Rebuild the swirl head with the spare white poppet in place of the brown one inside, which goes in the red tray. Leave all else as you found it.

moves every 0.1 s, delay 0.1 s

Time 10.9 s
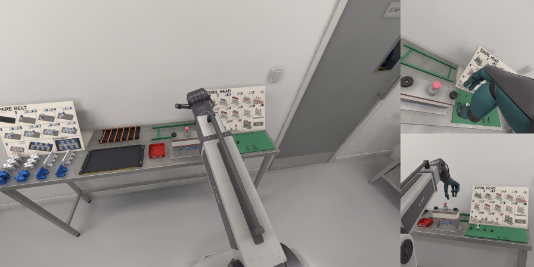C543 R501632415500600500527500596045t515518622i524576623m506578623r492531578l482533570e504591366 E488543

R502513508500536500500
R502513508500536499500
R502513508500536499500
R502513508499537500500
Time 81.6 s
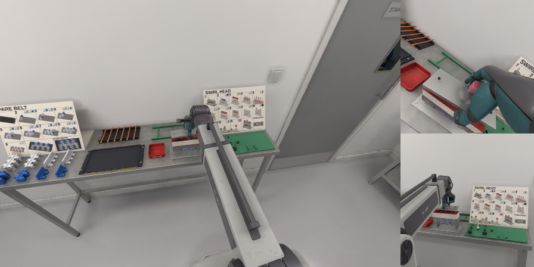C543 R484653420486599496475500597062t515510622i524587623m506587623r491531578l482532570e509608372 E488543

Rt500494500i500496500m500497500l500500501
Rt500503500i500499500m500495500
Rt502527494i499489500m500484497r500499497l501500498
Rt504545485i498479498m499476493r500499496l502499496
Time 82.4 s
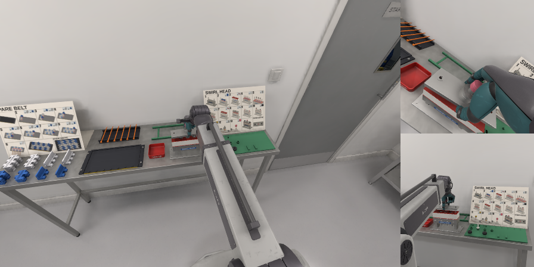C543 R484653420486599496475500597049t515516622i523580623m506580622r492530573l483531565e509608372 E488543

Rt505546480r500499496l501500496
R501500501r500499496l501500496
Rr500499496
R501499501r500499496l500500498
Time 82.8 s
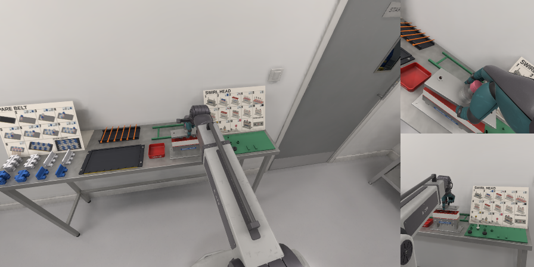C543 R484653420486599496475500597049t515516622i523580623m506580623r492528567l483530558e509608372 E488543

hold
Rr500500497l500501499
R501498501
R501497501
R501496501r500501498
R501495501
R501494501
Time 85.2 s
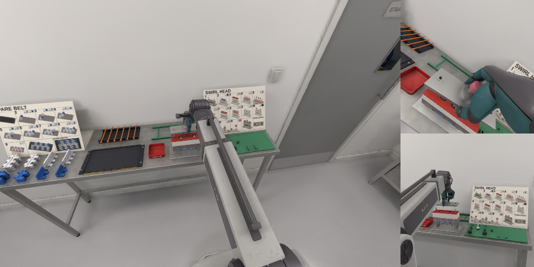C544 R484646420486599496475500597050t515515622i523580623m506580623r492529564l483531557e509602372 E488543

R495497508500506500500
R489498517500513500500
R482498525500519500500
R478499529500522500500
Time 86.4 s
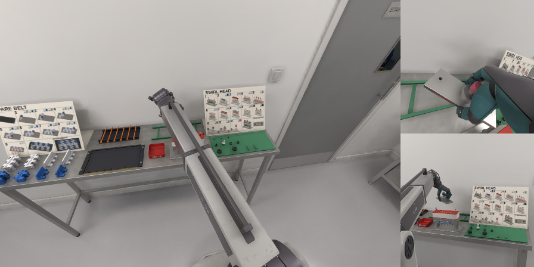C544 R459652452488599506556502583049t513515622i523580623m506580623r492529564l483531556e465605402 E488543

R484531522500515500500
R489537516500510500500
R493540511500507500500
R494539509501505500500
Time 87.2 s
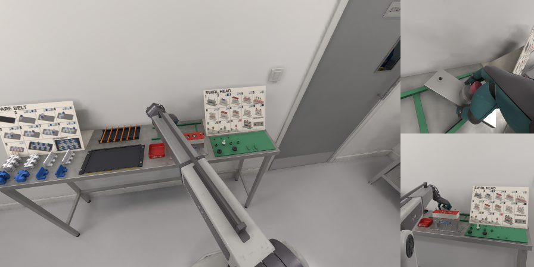C544 R451682461490599508571502570049t514515622i523580623m506580623r492529564l483531556e453632413 E488543

R502515499
R502508499
R501503499
R501502499
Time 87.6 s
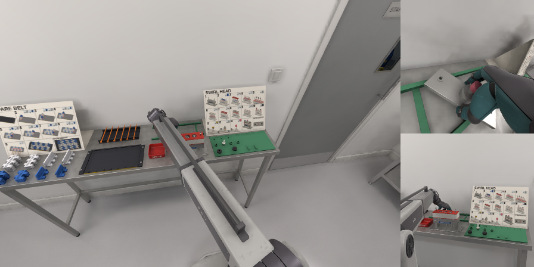C544 R451688462490599508571502570049t514516622i523580623m506580623r492529564l483531556e453637413 E488543

R501500499
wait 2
R501503500t502526493i499488499m500486496r500500499
Rt500499500i499500500m500499500r500500499l499500500
Ri500501500m500501500r499500500l499500500
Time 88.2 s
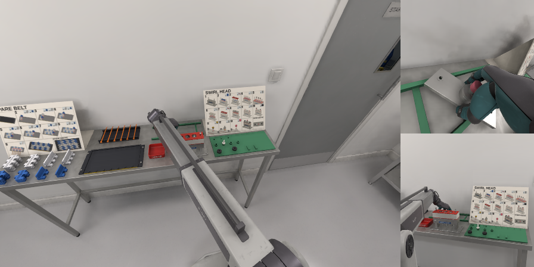C543 R451689462490599509571501570050t515516622i523581623m506581623r492529564l483531556e452638414 E488543

Rt500499500r499500500l501500500
Ri501500500m499500500r501500500l501500500
Rt500500499i500501500m500501500r501500500
Rt500496499i500505500m500505500r500500501l500500501
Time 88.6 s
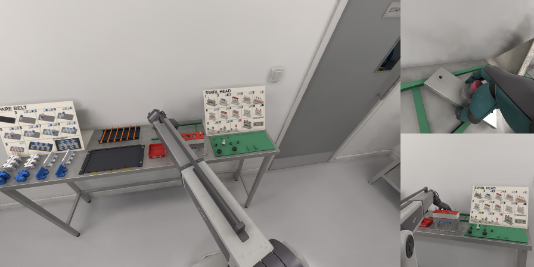C544 R451689462490599508571502570055t515513622i524583623m506583623r492529564l482531556e452638414 E488543

Rt500491500i500510499m500509500r499501507l500500505
Rt500490500i500511498m500510500r499501506l500500509
Rt500495500i500507499m500505500l500501510
Ri500502500r500501503l500501505
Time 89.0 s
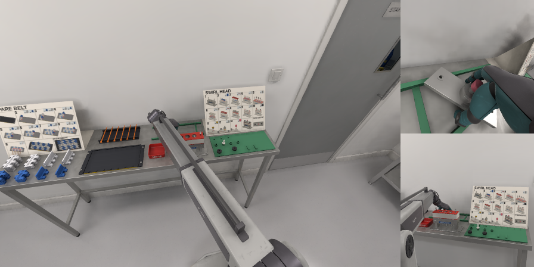C544 R451689462490599508571502570074t515504622i524593622m506592623r491530571l482531563e453638414 E488543

Rt500501500i500499500m500498500r500501503
R501495500t500498500i500501500m500501500r500501503l500501502
R502486499i500501500r500501503l500501502
R504475498i500500501r500501503l500501502
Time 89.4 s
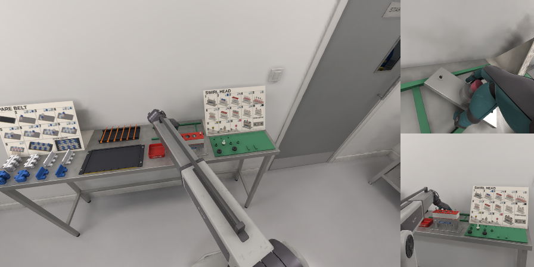C544 R451688462490599508571502570075t515503622i524595622m506592623r491531575l482532566e453636413 E488543

R505466497i500498500l500500502
R508460494500497500500r500500502l501500503
R512458491499491500500
R518458485498483500500
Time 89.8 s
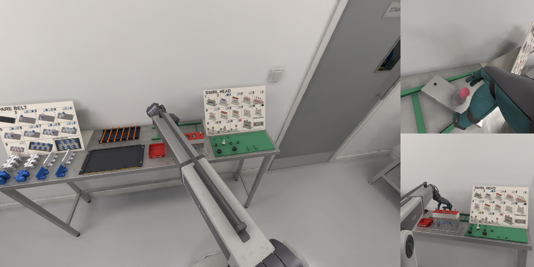C544 R453674459489599508569502573076t515502622i524593622m506593623r491531578l482532569e457623410 E488543

R524458478497475500500l500500501
R528462472496470500500
R531467467496468500500
R533475463495470500500
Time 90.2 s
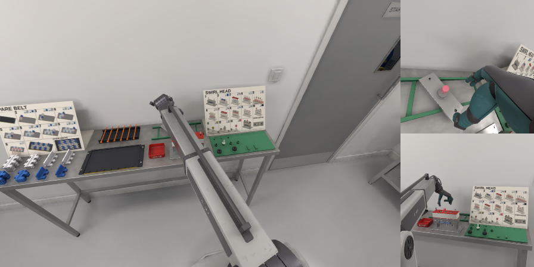C544 R465656447489599498533506594076t515502622i524593622m506593623r491531579l482532570e476608399 E488543

R535484459495472500500
R534493457495475500500
R534498456496476500500
R528506461496480500500
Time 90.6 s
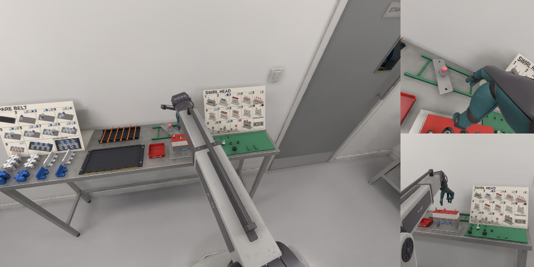C543 R477652432491599490500510599076t515502622i524593622m506593623r491531579l482532570e497604384 E488543

R520517471497486500500
R510526483497493500500
R503528491
R500523496
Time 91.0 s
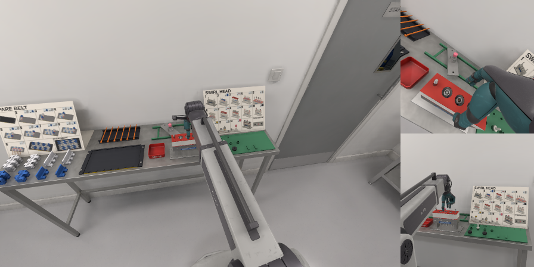C543 R484659421493599485482514597076t515502622i524593622m506593623r491531579l482532570e504610378 E488543

R499518498500500499500
R500512499
R500506499500500500500
hold
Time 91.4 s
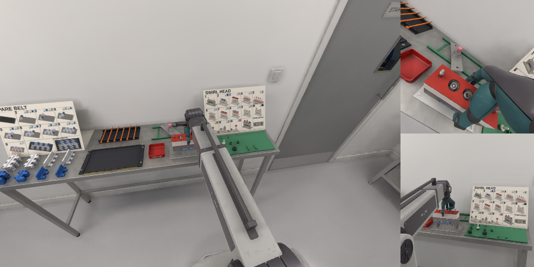C543 R484666419494599485482514597076t515502622i524593622m506593623r491531579l482532570e503615377 E488543

hold
R500501502t500501500i500498500m500498500
Rt500505500i500495501m500495500
R500501502t500508500i500492501m500492500
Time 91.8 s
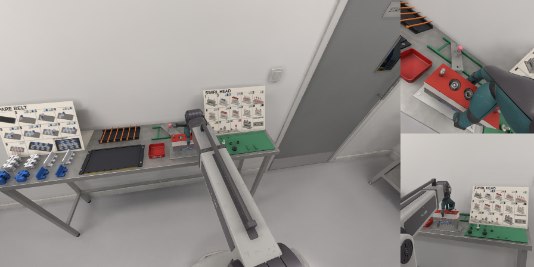C543 R484666420494599485482514597073t515504622i524591622m506591623r491531579l482532570e503615377 E488543

Rt500510500i500490500m501490500
R501500501t500509500i500489500m501489500
Rt500507500i500490500m500489500
Rt500497500i500499500m500496500
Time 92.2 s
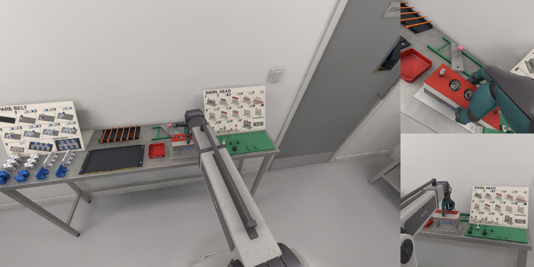C544 R484666420494599485482514597054t515512622i524580623m507580624r491531579l482532570e503615377 E488543

Rt501507500i499494500m499495499r500499498l501500499
Rt501521496i499488499m499489497r500499496l501499496
Rt502531492i499483498m499484495
Rr500499496l501499496
Rt503532491i498479497m500480495r500499496l502500496
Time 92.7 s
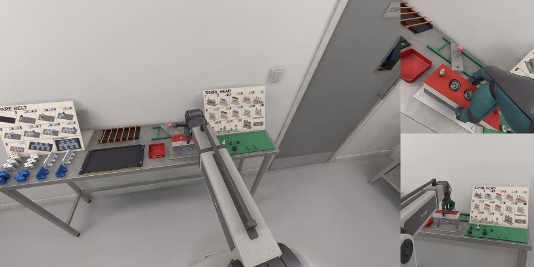C544 R484666420494599485482514597051t515514622i524579623m506580623r492530575l483531566e503615377 E488543

R501499500r500499496
R501498501t502532491r500499496l501500496
R501495501r500499496l500499496
R501492501
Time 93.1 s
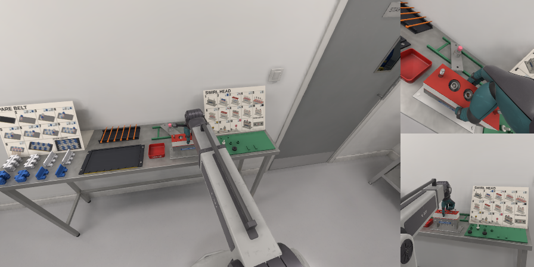C544 R484666420494599485482514597051t515513622i524579623m507579623r492529570l484531561e503615377 E488543

R501491500r500499496l500500497
R500491500
R500487501r500500496
R501483501
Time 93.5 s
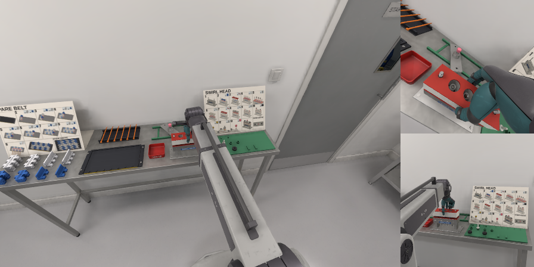C544 R483662420494599485482514597051t515513622i524579623m507579623r492528567l483531557e503612377 E488543

R501480501
R501479500r500500497
R501478500
R501477501
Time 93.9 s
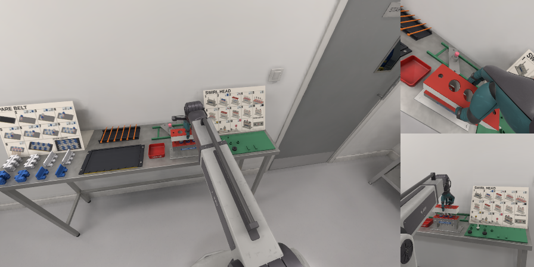C544 R484654420494599485482514597051t515513622i524579623m507579623r492528565l483531557e503605377 E488543

R501479501
R501481501
R501488501
hold
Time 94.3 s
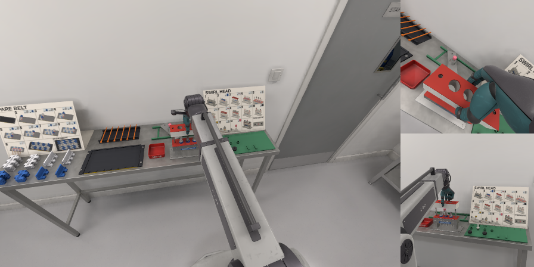C544 R484646420494599485482514597051t515513622i524579623m507579623r492528565l483531557e503599378 E488543

hold
hold
R501499510500506500500
R501499520500512500500
R501499530500518500500
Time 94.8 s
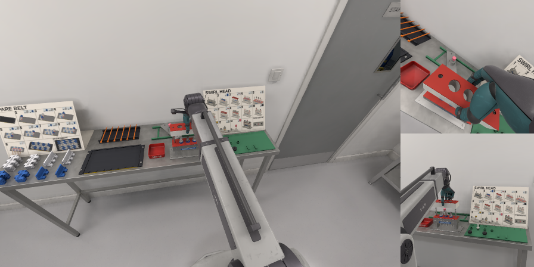C543 R484647422493599485488514598051t515513622i524579623m507579623r492528565l483531557e502599381 E488543

R502498535500521500500
R502498537500523500500
R502499537500523499500
R502499537501523499500
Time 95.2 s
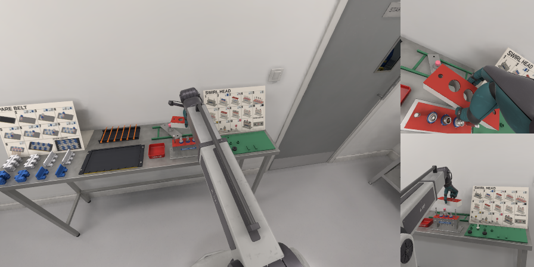C544 R484647436489599487518515597051t515513622i524579623m507579623r492528565l483531557e496598394 E488543

R502499538501523499500
R502502538500523500500
R502506538500523500500
R502515536501522500500
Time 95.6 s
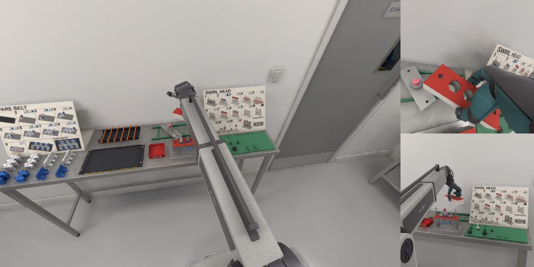C544 R484647452486599491549515586051t515513623i524579623m507579623r492528565l483531557e489599410 E488543

R502524532501519499500
R501534525500514499500
R501539518500509500500
R501541513501506500500
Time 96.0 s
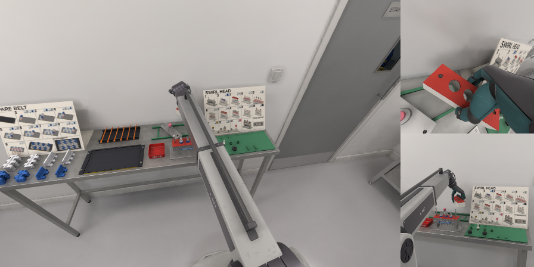C544 R484659464485599495568514572051t515513622i524579623m507579623r492528565l483531557e484611422 E488543

R502540511501504500500
R501534507500503500500
R501528504
R501524501
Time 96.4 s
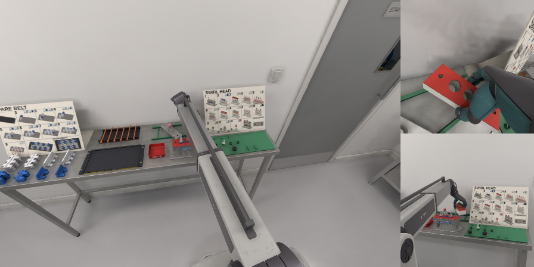C544 R484675469485599496572514568051t515513623i524579623m507579623r492528565l483531557e483624425 E488543

R501522500t503533490r500501498
R501517500
R501511500
R501507500
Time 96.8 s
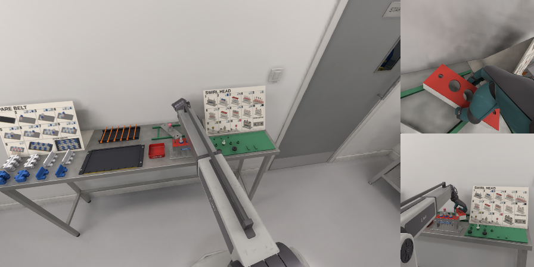C544 R484684469485599496572514568051t515513622i524579623m507579623r492529564l483531557e483631425 E488543

R501505500
R501502500
hold
hold
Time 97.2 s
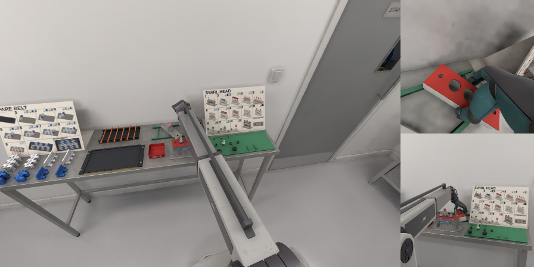C543 R484686469485599497572514568052t515512623i524580623m506580623r493529565l483531557e483632426 E488543

R501503500t501517497i499490499m499490498r500500499
Rt499500500i499500500m499500500r500500501l501500500
Rt500499500i500501500m500501500r499500500l499500500
Rr500500499l499500500
Rt500500499i500501500m501501500r500500499l500500501
Rt500499500m500501500l501500500
R500500500t500496500i500505500m500505500r500500501l501500501
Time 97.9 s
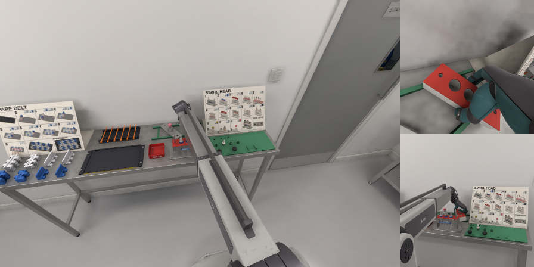C544 R484687469485599496572514568056t515511622i524581623m507582623r492529564l483531557e483633426 E488543

Rt500493500i500508500m500508500r499501507l500500506
Ri500508500m500508500r499501506l500500505
Rl500501509
Rt500500499r500501503l500501504
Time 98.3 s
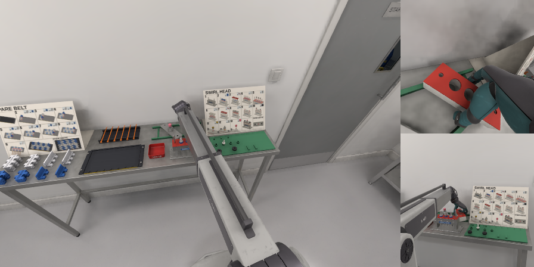C544 R484687469485599496572514568071t515504622i524590623m507590623r492530571l482531563e483633426 E488543

Rt500501500r500501503
R501496501t500497500i500503500m499503500r500501503l500501502
R502489501t500493500i500506498m499507499r500501503l500501503
R504481501t500491500i500509498m500509500r500501503
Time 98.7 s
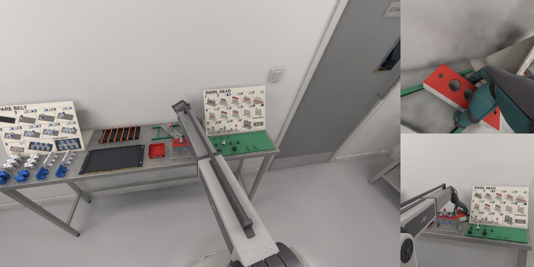C544 R484685469485599496572514568077t515501622i524593622m506594623r492531575l482532566e483631426 E488543

R505475501l500501502
R505473501i500503499m500503500r500500502l500500504
R505477501l500500503
R503485501
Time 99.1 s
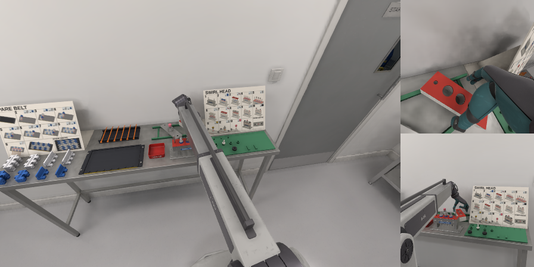C544 R486675469485599496572514568089t515495622i524599620m506600623r492531578l482532570e485623426 E488543

R502493501
hold
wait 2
Rt505503501i500502499m500501500
Rt531519501i501514495m500509499r499502504l500501502
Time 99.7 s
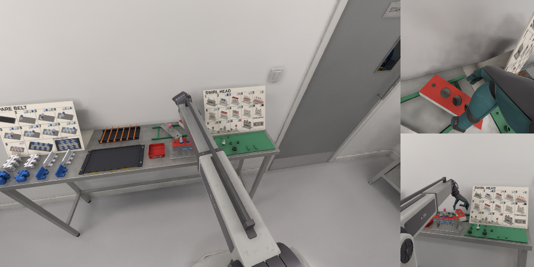C544 R486673469485599496572514568089t515495622i524599620m506600623r492531578l482532570e485621426 E488543

Rt554548490i502528485m499526493r496523530l497506514
Rt551572471i502532478m499534486r490569538l488536531
Rt518582456i502525479m498536478r492596514l479573519
Rt486565460i501514486m499524482r495583485l482577494
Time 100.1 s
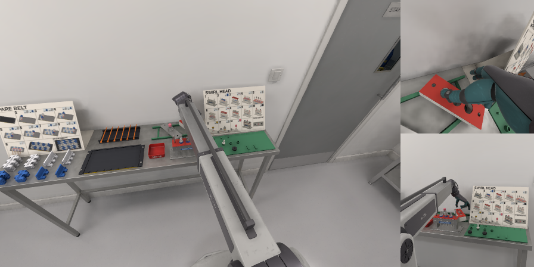C544 R486673469485599496572514568062t576553605i526631603m505630613r485576618l476553597e485621426 E488543

Rt478537477l487550480
Rt491511493i499498502m500503497
Rt496495505i494478519m499483514r500498502l498503496
Rt493479512i490448529m499437524r502460521l501487510
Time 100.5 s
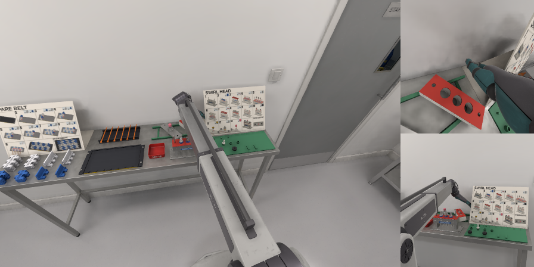C544 R486673469485599496572514568025t560602575i526637596m504647600r482639596l459618583e485621426 E488543

Rt483466511i493425521m500408504r506414511l510449518
Rt472458501i498434506m502415477r508407482l518423497
Rt473464494r507437461l517434477
Rt481478495l515467472
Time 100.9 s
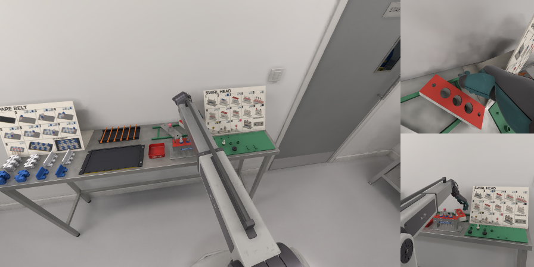C544 R486673469485599496572514568000t536563586i517558621m505548604r489545601l468551595e485621426 E488543

Rt490489497i500495499m501494492l506492488
Ri500499500m501496493r500498495l502497493
R497500497500500499500t498498498i500499500m500497494
R489499491501500498500i500499500m500499498
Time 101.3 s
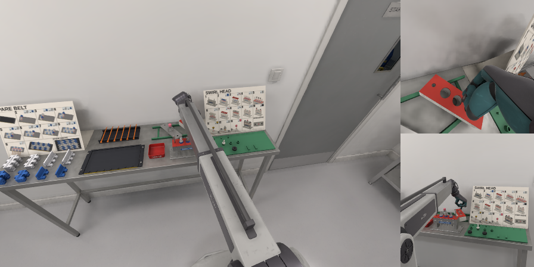C544 R486673469485599496572514568000t522546582i518551620m506537590r491532579l480533573e484621426 E488543

R479498482501499496500t499499498m500499498l501500499
R470497474501499494500
R465498470502499493500
R463499469502499492500m500500498
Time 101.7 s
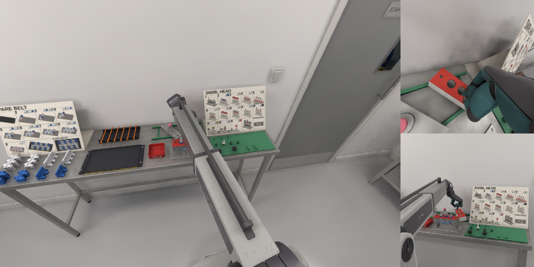C544 R477672461492600498572507569000t522545580i518550619m506537589r491531578l481532571e472622415 E488543

R469505474501498494500
R480514483500499496500
R491521491
R497523497500500499500
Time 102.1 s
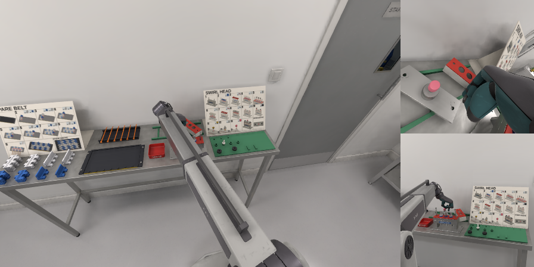C543 R466676452500600500572500570000t521545580i518550619m506537588r491531578l481532571e461627407 E488543

R500518500
R501508501
hold
R501500500
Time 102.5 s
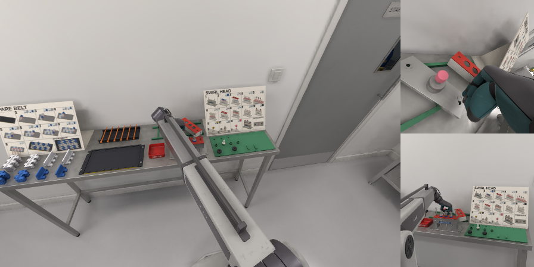C544 R465682451500600500572500570000t521545580i518550619m506537588r491531578l481532571e461631407 E488543

hold
R501502500
R501507499
R501509499
R500508500
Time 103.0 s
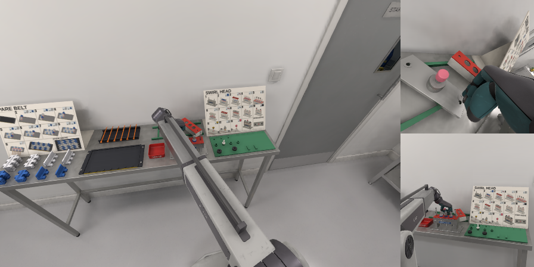C544 R465684451500600500572500570000t521545580i518550619m506537588r491531578l481532571e461633407 E488543

R501505500
R501504500
R501503499
R500503498
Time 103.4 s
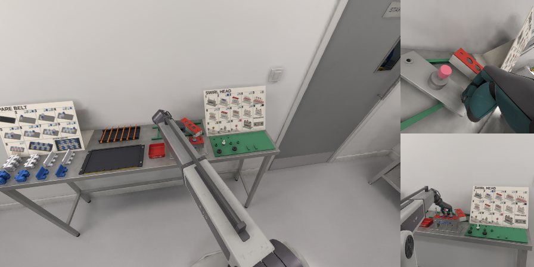C543 R465686451500600500572500570000t521545580i518549619m506537588r491531578l481532571e461635407 E488543

R499503497
R499503496
R499503496
R499502496
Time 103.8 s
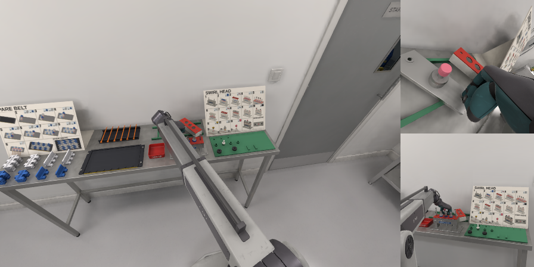C543 R465686449500600500572500570000t521545580i518549619m506537588r491531578l481532571e460635405 E488543

R499502497
hold
hold
hold
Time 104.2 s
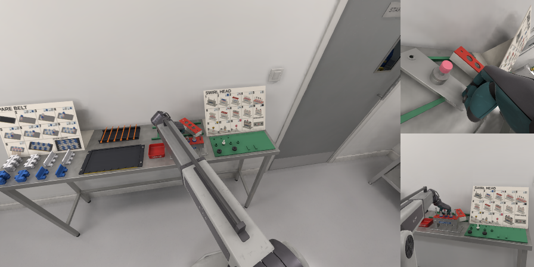C543 R464686448500600500572500570000t521545580i518550619m506537588r491531578l481532571e460635404 E488543

hold
R500502499
hold
R499502499
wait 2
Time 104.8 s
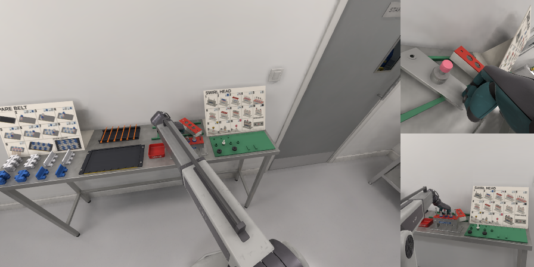C543 R464686448500600500572500570000t521545580i518550619m506537588r491531578l481532571e459635404 E488543

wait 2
R501501500
R501499500
R501497500
R501494500
R501490500
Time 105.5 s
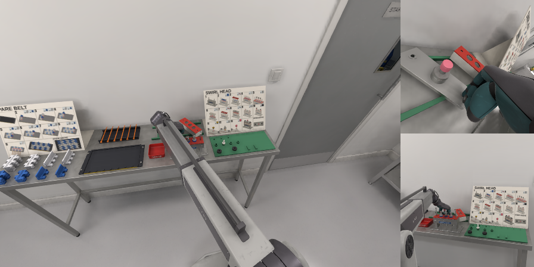C544 R464685447500600500572500570000t521545580i518550619m506537588r491531578l481532571e460634403 E488543

R501489501
R501492501
hold
hold
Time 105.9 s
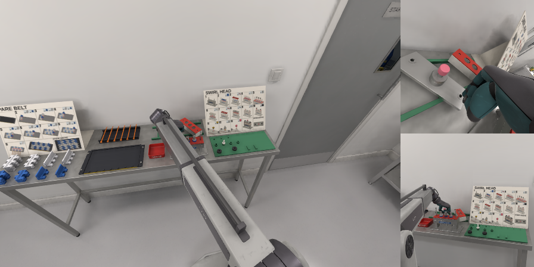C544 R464681447500600500572500570000t521545580i518550619m506537588r491531578l481532571e460631404 E488543

hold
R500491502500496500500
R498481505500492500500
R496470508500487500500
